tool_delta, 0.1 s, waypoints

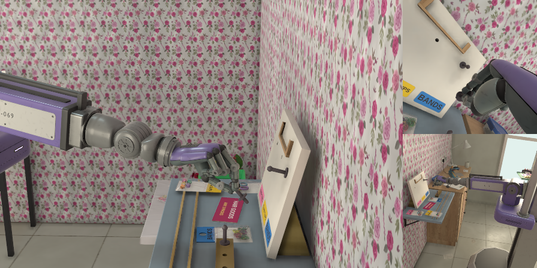R 62 416 1023, 59 76 -28, 74 -65 -17, 0, tips 16 41 121, 23 54 121, 6 55 123, -8 29 66, -17 31 59. Base. Camera 552, 0 28 96, 100 0 0

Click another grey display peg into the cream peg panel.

R526507492477505501500t500506498i499498499m500496498r500500499l501500501 B500500500
